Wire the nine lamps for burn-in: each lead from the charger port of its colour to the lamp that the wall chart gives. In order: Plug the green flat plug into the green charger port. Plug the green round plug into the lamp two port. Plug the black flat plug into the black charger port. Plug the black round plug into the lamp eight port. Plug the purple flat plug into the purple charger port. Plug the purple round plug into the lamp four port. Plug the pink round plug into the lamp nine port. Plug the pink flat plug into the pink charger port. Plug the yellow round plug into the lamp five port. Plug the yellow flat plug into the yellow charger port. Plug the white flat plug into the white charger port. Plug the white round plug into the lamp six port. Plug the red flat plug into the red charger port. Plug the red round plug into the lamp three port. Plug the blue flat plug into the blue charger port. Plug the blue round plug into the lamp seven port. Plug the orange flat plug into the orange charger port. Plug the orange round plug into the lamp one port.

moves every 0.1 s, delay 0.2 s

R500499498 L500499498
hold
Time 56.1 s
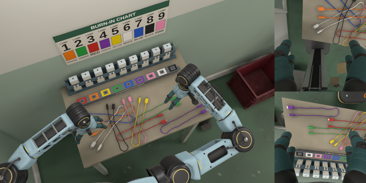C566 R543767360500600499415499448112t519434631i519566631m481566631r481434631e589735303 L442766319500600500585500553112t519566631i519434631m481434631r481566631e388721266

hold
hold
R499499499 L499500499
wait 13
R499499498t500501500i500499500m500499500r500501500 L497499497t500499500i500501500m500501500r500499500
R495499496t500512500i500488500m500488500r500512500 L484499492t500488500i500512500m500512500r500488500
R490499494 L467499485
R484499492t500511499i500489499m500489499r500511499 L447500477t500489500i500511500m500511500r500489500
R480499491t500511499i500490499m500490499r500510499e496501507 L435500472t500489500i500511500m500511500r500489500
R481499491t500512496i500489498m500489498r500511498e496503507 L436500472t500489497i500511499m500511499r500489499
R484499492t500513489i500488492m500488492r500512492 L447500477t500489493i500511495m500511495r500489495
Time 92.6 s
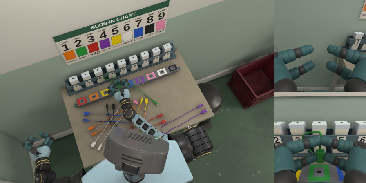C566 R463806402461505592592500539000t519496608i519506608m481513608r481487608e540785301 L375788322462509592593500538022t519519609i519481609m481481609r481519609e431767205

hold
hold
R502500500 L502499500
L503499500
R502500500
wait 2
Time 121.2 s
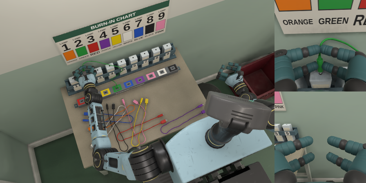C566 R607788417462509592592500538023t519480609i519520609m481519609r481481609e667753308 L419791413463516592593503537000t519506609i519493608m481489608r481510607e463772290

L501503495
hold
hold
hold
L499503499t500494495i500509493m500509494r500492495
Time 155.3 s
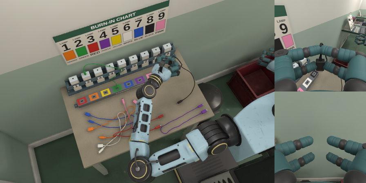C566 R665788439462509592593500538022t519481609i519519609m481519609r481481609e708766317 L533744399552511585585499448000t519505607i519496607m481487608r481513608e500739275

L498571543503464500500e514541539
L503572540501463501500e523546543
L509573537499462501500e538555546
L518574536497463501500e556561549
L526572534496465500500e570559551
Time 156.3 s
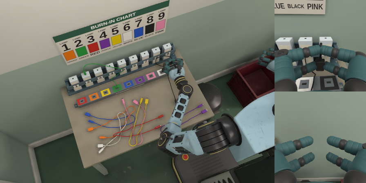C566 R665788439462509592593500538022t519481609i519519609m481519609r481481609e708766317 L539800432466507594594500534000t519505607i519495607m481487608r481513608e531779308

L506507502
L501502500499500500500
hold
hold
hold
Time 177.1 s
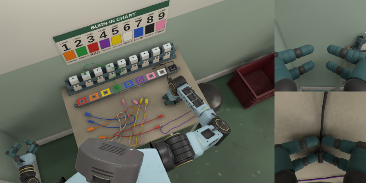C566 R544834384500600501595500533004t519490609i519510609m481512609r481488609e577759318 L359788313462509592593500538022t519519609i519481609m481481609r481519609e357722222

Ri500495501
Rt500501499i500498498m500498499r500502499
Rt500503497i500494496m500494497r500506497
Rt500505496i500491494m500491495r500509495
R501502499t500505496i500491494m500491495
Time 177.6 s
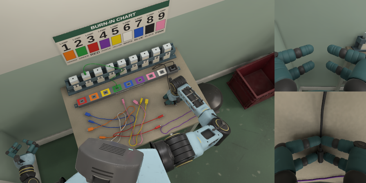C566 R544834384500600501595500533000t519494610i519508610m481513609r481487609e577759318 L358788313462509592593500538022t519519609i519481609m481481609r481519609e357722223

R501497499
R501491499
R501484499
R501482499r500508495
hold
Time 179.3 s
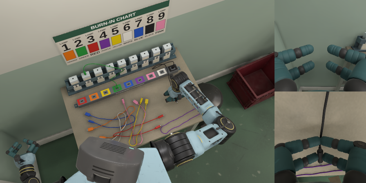C566 R544821384499600503594500533000t519494608i519507608m481511608r481489608e581754318 L359788314462509592593500538022t519519609i519481609m481481609r481519609e357722223

R487433529529496511500
R484436536533495513500
R482441543535495514500
R481445548536496515500
R481450552537497516500
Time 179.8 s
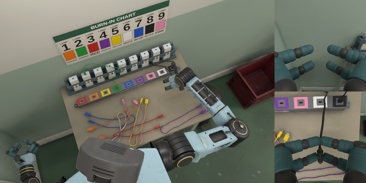C566 R539795396485592537593500537000t519494608i519507608m481511608r481489608e590744313 L359788313462509592593500538022t519519609i519481609m481481609r481519609e357722223

R479454555537497516500
R478460557537498516500
R477465560537499516500
R477473563537500516500
R476482564536502515500
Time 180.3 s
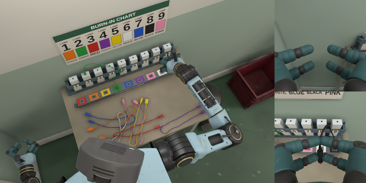C566 R530775419466558574591501541000t519494608i519506608m481511608r481489608e586752311 L359788314462509592593500538022t519519609i519481609m481481609r481519609e357722223

R476500560532503514500
R476518554528504511500
R480533541521503508500
R485540529514503505500
R492537516508502502500
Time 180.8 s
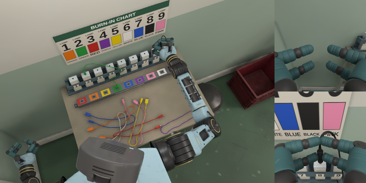C566 R521773445461514591592501539000t519494608i519506608m481511608r481489608e570764321 L359788314462509592593500538022t519519609i519481609m481481609r481519609e357722223

R497529509
R499517503
R500508501
hold
hold
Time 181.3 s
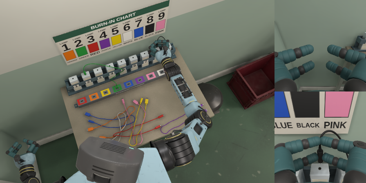C566 R518785451463504593593500537000t519494608i519506608m481511608r481489608e561765329 L359788314462509592593500538022t519519609i519481609m481481609r481519609e356722223

hold
R499504501493500498500
R498508503487500496500
R498511504484500495500
R498511503485500495500
R499509501489500497500
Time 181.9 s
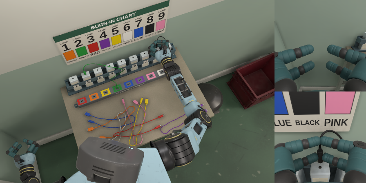C566 R517787452463510592593500537000t519494608i519506608m481511608r481489608e561765329 L359788314462509592593500538022t519519609i519481609m481481609r481519609e357722223

R500507500
R500504499
R500503500
hold
R500501501
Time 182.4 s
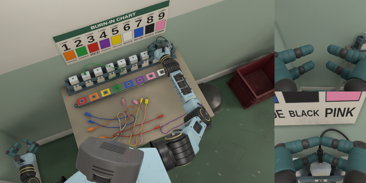C566 R517791453464525590593502537000t519494608i519506608m481511608r481489608e560763331 L359788314462509592593500538022t519519609i519481609m481481609r481519609e356722223

R500500501
R499501501
R499501501501500500500
R500501500503500501500
R501500498506500502500
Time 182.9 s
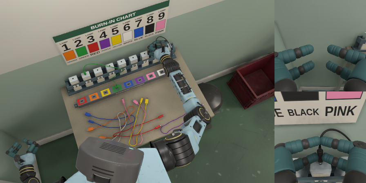C566 R516791453464525590593502537000t519494608i519506608m481510608r481489608e560763332 L359788313462509592593500538022t519519609i519481609m481481609r481519609e357722223

R501500496510500504500
R502501495514500505500
R502501494515500506500
R502502495512500505500
R501502496
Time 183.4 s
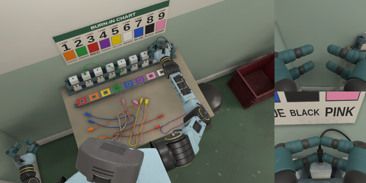C566 R516791453463515592593501537000t519494608i519506608m481510608r481489608e560763332 L359788313462509592593500538022t519519609i519481609m481481609r481519609e357722223

hold
hold
hold
Rt500506496i500491494m500492495r500509494
R500504500t500508494i500488490m500489492r500512491
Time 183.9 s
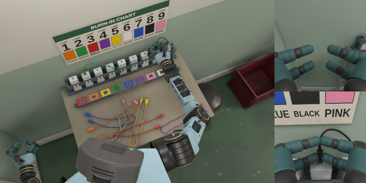C566 R517791451463504593593501537000t519494608i519506608m481510608r481489608e559764331 L359788313462509592593500538022t519519609i519481609m481481609r481519609e357722223

R500506500i500487490
R500509499m500488491r500513490
R501510499
R501510499
R501510500
hold
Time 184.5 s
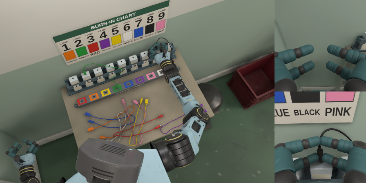C566 R517791451463504593593501537000t519494608i519506608m481510607r481490608e559764332 L359788313462509592593500538022t519519609i519481609m481481609r481519609e357722223

hold
Rr500512491
hold
hold
R500503499t500507494i500490491m500490493r500510492
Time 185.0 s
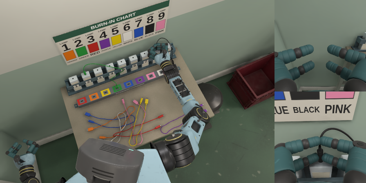C566 R517793451463504593593501537000t519494608i519506608m481510607r481490608e558764332 L359788313462509592593500538022t519519609i519481609m481481609r481519609e357722223

R499500498t500499497i500499496m500497497r500503496
R500500496t500490500i500509500m500506501r500495500
R500500495t500487501i500513501m500508501r500491501
R502499492t500488502i500514502m500508502r500491502
R504496489t500494501i500508501r500494501
R506493485497501500500i500503501m500502501r500498501
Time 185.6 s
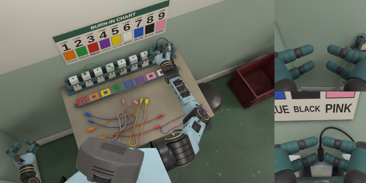C566 R517793451463505593593501537010t519486608i519512608m481515608r481486608e559764331 L359788314462509592593500538022t519519609i519481609m481481609r481519609e357722223

R508491481493502500500t500501500
R511491477486503501500t500501500i500499500
R517492472480503501500e495525462
R526497466473502501500e504515465
R534502461467500500500e521499474
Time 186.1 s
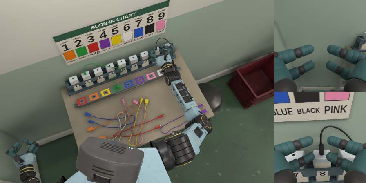C566 R519791445464511593593505535023t519481609i519520609m481519609r481481609e561769322 L359788314462509592593500538022t519519609i519481609m481481609r481519609e356722223

R539509457464495499500
R542513455464489497500
R543517453466482494500
R544517453468477491500
R544517452472471488500
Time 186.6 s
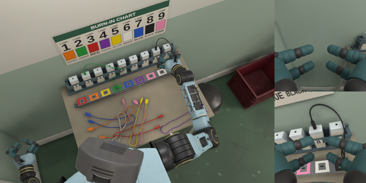C566 R532793429462549579593519533022t519481609i519519609m481519609r481481609e571768312 L359788313462509592593500538022t519519609i519481609m481481609r481519609e357722223

R545516451475467486500
R545516451480464484500
R545516451483462482500
R544516451487460481500
R544516451489459480500
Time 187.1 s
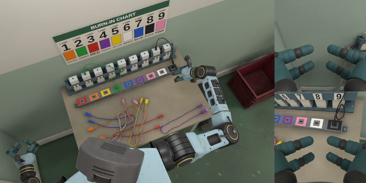C566 R549801409452579537578520559022t519481609i519519609m481519609r481481609e584753313 L359788314462509592593500538022t519519609i519481609m481481609r481519609e357722223

R543517452493457480500
R542517452496456479500
R540517453499454479500
R538517454502453480500
R536518456505452482500
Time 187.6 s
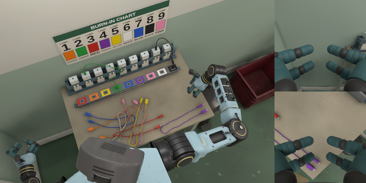C566 R567809389465594501538513592022t519481609i519519609m481519609r481481609e589744312 L359788314462509592593500538022t519519609i519481609m481481609r481519609e357722223

R534518459507453483500
R529517466508456486500
R523516472508461488500
R516515480506471492500
R511513486504482495500
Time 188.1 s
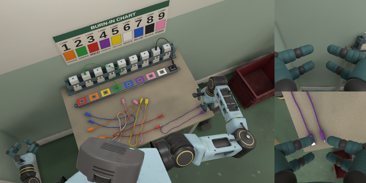C566 R582816372492600495476503597022t519481609i519519609m481519609r481481609e594742300 L359788314462509592593500538022t519519609i519481609m481481609r481519609e357722223

R507509492
hold
R501502499
hold
hold
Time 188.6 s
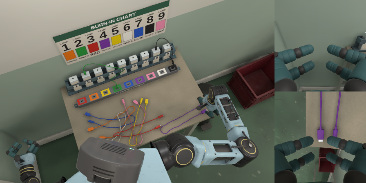C566 R587821366500600500451500587022t519481609i519519609m481519609r481481609e594743294 L359788313462509592593500538022t519519609i519481609m481481609r481519609e357722223

hold
R497503498
R493508496
R489515494
R487520493
R488523494
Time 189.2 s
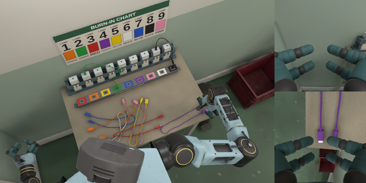C566 R586822366500600500451500587022t519481609i519519609m481519609r481481609e594743294 L359788314462509592593500538022t519519609i519481609m481481609r481519609e357722223

R490524495500501500500e498504505
R493522496
R497518497
R499512499
R500508499
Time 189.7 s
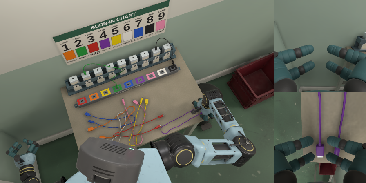C566 R582831364500600500451500587022t519481609i519519609m481519609r481481609e593745295 L359788314462509592593500538022t519519609i519481609m481481609r481519609e357722223

hold
hold
hold
Rt500505500i500496500m500495500r500505500
R500503499
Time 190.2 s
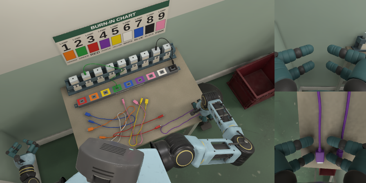C566 R581834364500600500452500588021t519481609i519519609m481519609r481481609e593746296 L359788313462509592593500538022t519519609i519481609m481481609r481519609e357722223

Ri500495500
Rt500504501i500496501r500500501
Rt500504501i500496501m500501501
Rt500504501i500496501
Rt500504501i500496501
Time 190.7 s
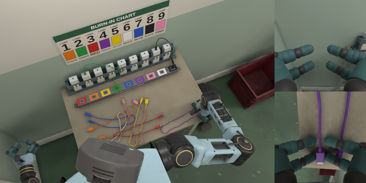C566 R581834364500600500452500588011t519487608i519514608m481515609r481485609e593746296 L359788313462509592593500538022t519519609i519481609m481481609r481519609e357722223

Rt500505500i500496500
Rt500505500i500495500
Rt500505500i500495500
Rt500505500
Rt500501499i500499499m500499499r500501499
